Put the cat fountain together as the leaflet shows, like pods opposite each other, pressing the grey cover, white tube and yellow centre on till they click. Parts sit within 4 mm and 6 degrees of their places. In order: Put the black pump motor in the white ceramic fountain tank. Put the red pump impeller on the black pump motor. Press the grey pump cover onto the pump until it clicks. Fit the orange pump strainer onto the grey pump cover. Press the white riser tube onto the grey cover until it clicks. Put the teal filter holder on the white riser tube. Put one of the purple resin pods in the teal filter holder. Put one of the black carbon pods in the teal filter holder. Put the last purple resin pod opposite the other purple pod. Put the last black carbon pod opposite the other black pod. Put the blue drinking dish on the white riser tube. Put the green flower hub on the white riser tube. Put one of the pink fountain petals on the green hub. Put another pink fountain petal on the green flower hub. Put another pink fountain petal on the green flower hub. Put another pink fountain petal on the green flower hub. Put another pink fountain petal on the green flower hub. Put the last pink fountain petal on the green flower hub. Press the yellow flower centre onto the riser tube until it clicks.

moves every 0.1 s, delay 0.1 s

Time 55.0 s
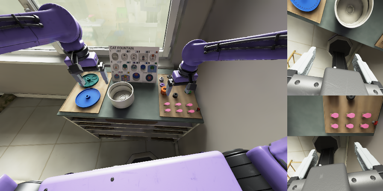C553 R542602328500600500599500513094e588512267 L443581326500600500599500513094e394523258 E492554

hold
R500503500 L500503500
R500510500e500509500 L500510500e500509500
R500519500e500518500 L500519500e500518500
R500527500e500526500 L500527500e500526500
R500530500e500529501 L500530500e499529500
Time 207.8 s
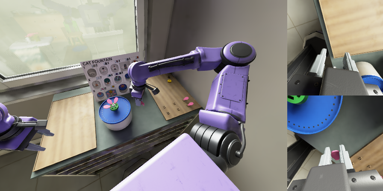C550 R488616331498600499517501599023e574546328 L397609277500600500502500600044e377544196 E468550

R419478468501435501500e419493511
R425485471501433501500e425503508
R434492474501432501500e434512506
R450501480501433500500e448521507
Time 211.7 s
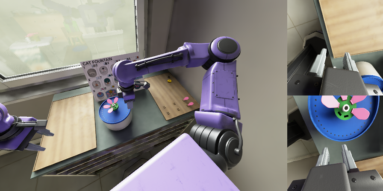C550 R481612326496600500479499598033e563544331 L397609277500600500502500600044e377544196 E468550

R583521520496562500500e584546471
R583522520496564500500
R583522520496565499500
R583523520496565499500
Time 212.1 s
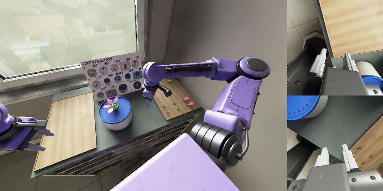C550 R508618333495600499546503589036e591556322 L397609277500600500502500600044e377544196 E468550

R581523520496565499503e544604442
R581524520496565499500
R583524521495565498500
R586523521495564497500
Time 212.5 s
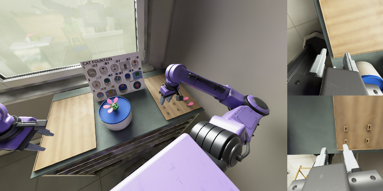C550 R533625339492600498593508537039e608589305 L397608277500600500502500600044e377544196 E468550

R587523521495559497500e510531443
R587523521496553497500e506523450
R586524521496550497503e503518459
R585525521495552498500e501513468
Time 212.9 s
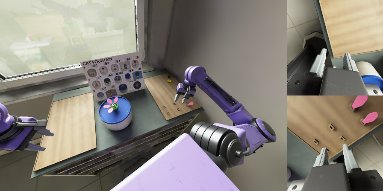C550 R560632346492600498596507474039e612602285 L397608277500600500502500600044e377544196 E468550

R577525518495556498500e501507477
R563524515494560498500e502501485
R545524510495554497500e501500490
R527525506496542498500e499503493
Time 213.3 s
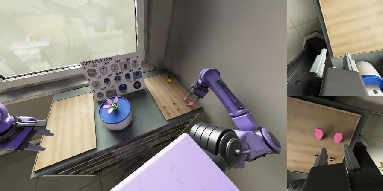C550 R583640352491600496563503423042e612605277 L397608277500600500502500600044e377544196 E468550

R513526503498526498500
R505525501
R502520500
R501513499
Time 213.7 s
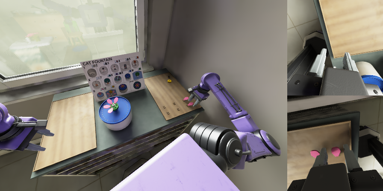C550 R587648353491600496538500407042e612607275 L397609277500600500502500600044e377544196 E468550

hold
hold
R500500500
hold
hold
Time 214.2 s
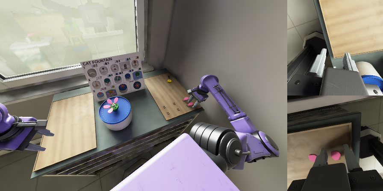C550 R588650353492600496537500407042e611608274 L397609277500600500502500600044e377544196 E468550

R500500500500501501500
R500500500501501501460
R500500500501501501460
R500500500501500500463
R500500500500500500500
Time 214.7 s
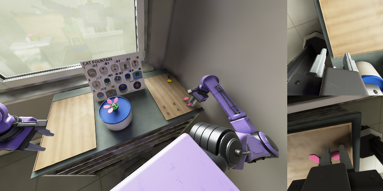C550 R588650353491600497536501407023e611609274 L397609277500600500502500600044e377544196 E468550

R500499501
R500493501500499500500
R499486500501496500500e501497504
R496483499502480500500e500500503
R491483497503463500500e498504504
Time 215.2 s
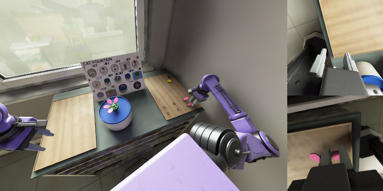C550 R587649353491600497538501407023e612608274 L397609277500600500502500600044e377544196 E468550

R481484495505447500500e497506505
R469483493505439501500e497505507
R455481489505435501500e497503511
R442478485505434501500e498499516
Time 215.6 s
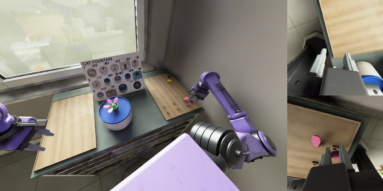C550 R582643352492600498577505436023e611609275 L397608277500600500502500600044e377544196 E468550

R432477482505436500500e499494523
R426476480504439500500e499489532
R426478480504439500500e497486538
R430479481504438501500
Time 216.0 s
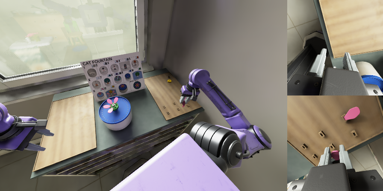C550 R563636347494600498600506502023e610608282 L397608277500600500502500600044e377544196 E468550

R434481482504436501500e495475545
R437482483504435501500e493463549
R438482483503434501500e492448552
R439482483503433501500e488431552
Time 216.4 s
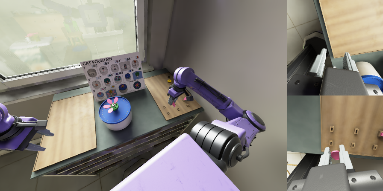C550 R541629341495600499575505566023e609600296 L397609277500600500502500600044e377544196 E468550

R440482484503433501500e480416550
R439483484503433501500e469409547
R439483485503433501500e459412541
R437483484502433501500e448421536
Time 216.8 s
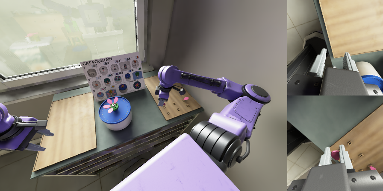C550 R522624336497600499510502600023e604575313 L397609277500600500502500600044e377544196 E468550

R435483484502433501500
R434482483502434501500
R429481482501436501500
R424480480501437501500
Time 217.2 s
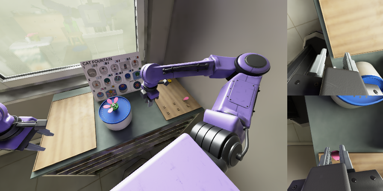C550 R502618331499600499440500580023e586551324 L397608277500600500502500600044e377544196 E468550

R422482479501436501500e424481521
R425485479500435502500
R435490482500433501500
R446494485500433501500
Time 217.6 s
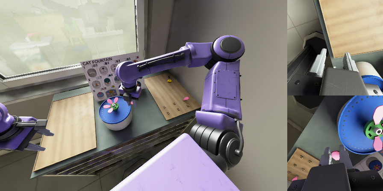C550 R479613325500600500402500521023e561542331 L397608277500600500502500600044e378544196 E468550

R460500489500435501500e460518511
R471504492500440501500e472523511
R482506496500452501500
R491506498500465501500
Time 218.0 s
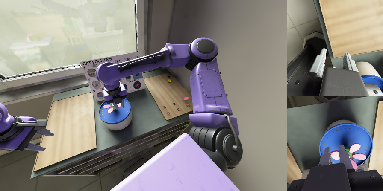C550 R465612321501600500413500451023e547546335 L397608277500600500502500600044e378544196 E468550

R496504500500479500500
hold
hold
hold
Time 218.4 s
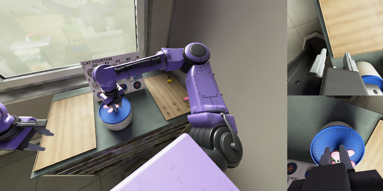C550 R462613321500600500432500427023e544550336 L397608277500600500502500600044e377544196 E468550

hold
R501502499501500502500
R501503499502500503500
R501504499502499503500
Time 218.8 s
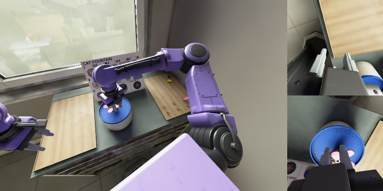C550 R462613321500600500433500426023e544550336 L397608277500600500502500600044e377544196 E468550

R501505499502499502500
R500505500
R500504500501500501500
R500505500
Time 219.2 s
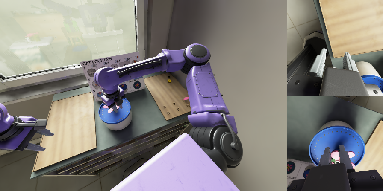C550 R462615321497600502433500426023e545551336 L397608277500600500502500600044e377544196 E468550

R500506500
R501508500
R500510500
hold
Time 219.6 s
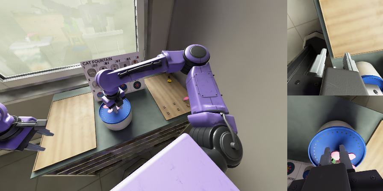C550 R462617321497600503433500426023e545552337 L397608277500600500502500600044e377544196 E468550

R500505500
hold
hold
R500500500500500500510
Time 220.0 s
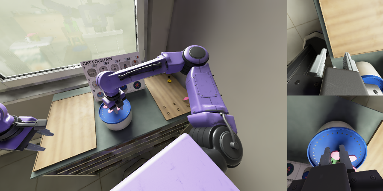C550 R462619321497600503433500426023e545553337 L397608277500600500502500600044e377544196 E468550

R500500500500500500507
hold
hold
R500498499
R500490500
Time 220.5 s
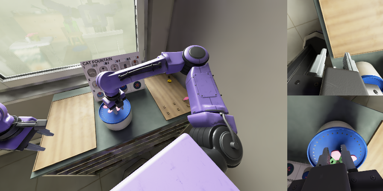C550 R462619321497600503433500426030e545553337 L397608277500600500502500600044e377544196 E468550

R501482500499503500500
R504479502499520501500e506487495
R509481503498540501503e511482493
R519487507497557501500e522480491
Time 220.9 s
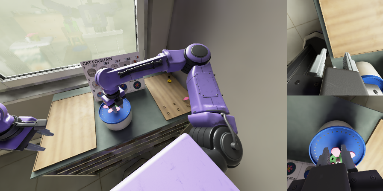C550 R462614321496600502429499429030e546550336 L397608277500600500502500600044e377544196 E468550

R531492511497566502500e533481489
R546497517496570502500e549487488
R559502522496571502500e562496486
R571507527496569501500e573507483
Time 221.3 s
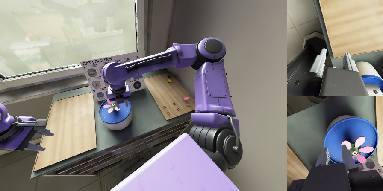C550 R471611324496600502401496488033e556545333 L397608277500600500502500600044e378544196 E468550

R578512529496567501503e579520478
R578514528496567500500e576530475
R573515526495568500500
R569514525495570500500
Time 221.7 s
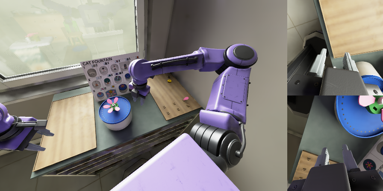C550 R494614333494600501420495560036e580549327 L397608277500600500502500600044e377544196 E468550

R566514524495571500500
R566514523495571500500
R565515523495571499503
R565515524494572499500e528576464
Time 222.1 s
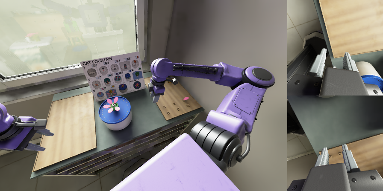C550 R516618341493600500486499599036e600566317 L397608277500600500502500600044e377544196 E468550

R565515525494572498500e520565463
R567515525494572498500e516549461
R569515525494572498500e513536462
R574517527494571498500e512527463
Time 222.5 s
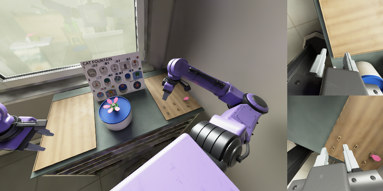C550 R536623348492600499560506580039e608589305 L397608277500600500502500600044e377544196 E468550

R580519529494569498503e510520466
R580521529494569497500e508514471
R576523527494570497500e506507478
R566525523493571497500e505502484
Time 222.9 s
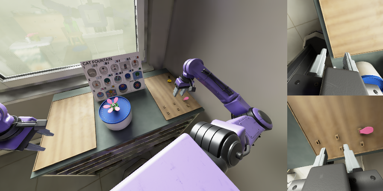C550 R559628357491600498599509514042e611597294 L397608277500600500502500600044e377544196 E468550

R556526519493572497500e504500489
R543526515494572497500e504497491
R531527511494568497500e503497494
R519528507495555498500
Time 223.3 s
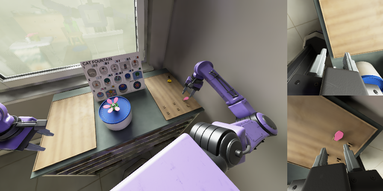C550 R577636364491600497579505439042e613598289 L397608277500600500502500600044e377544196 E468550

R511529504497539499500
R505529501498523499500
R502526500
R501518500
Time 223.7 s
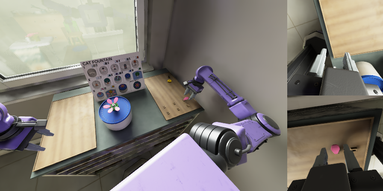C550 R582645366491600496539500408042e613597288 L397608277500600500502500600044e377544196 E468550

hold
R500503500
hold
hold
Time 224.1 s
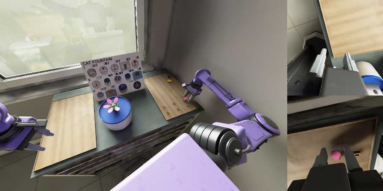C550 R582650366491600496536500407042e613598288 L397608277500600500502500600044e377544196 E468550

R500500500501499501500
R500501501501499502460
R500501501501500502460
R500500500500500501469
R500500500
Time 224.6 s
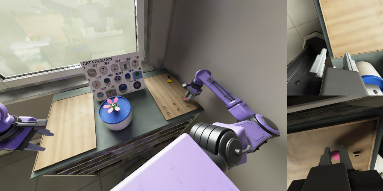C550 R583650366490599497536501407023e613599287 L397608277500600500502500600044e377544196 E468550

R500499500
R500493500500499500500
R499486500501495500500e499502500
R497483500503479501500
R494485498504461501500
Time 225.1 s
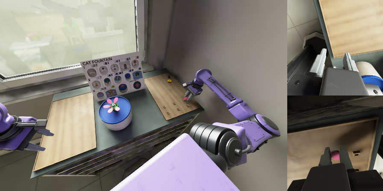C550 R583648366490599497538501407023e613598287 L397608277500600500502500600044e377544196 E468550

R487487496506445501500e497507502
R480486494506437500500e496508504
R470485491507433501500e496507505
R461483489506432500500e496504509
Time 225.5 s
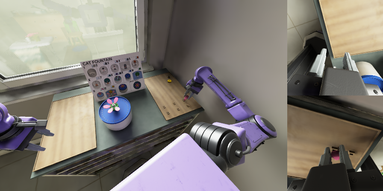C550 R579644365490599498578506438023e612601288 L397609277500600500502500600044e377544196 E468550

R451481486506431501500e496500513
R442479483506431500500e495496518
R435478481506431501500e494490524
R431478479506432501500e492484530
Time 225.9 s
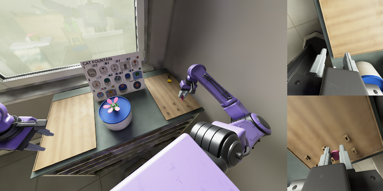C550 R565638361492600498599508509023e611601291 L397608277500600500502500600044e377544196 E468550

R434479480505432501500e492480532
R441481482505432501500e491473533
R447483484505432501500e492463532
R451485485504431501500e492453531
